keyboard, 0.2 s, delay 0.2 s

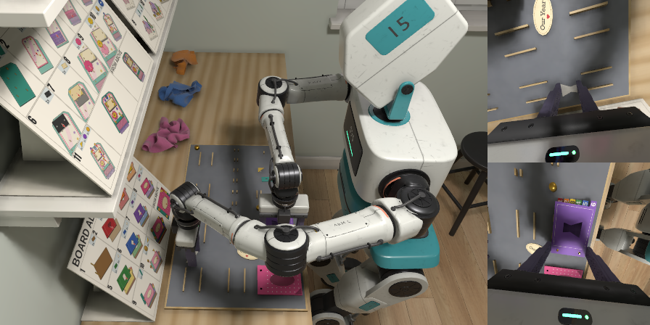R 110 1010 701, 0 100 0, 100 0 -2, 87. L -136 1042 658, 0 100 0, -10 0 -100, 39. Base. Camera 1863, 0 71 70, 100 -1 0

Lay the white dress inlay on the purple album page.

R> f3 x12 L> x10
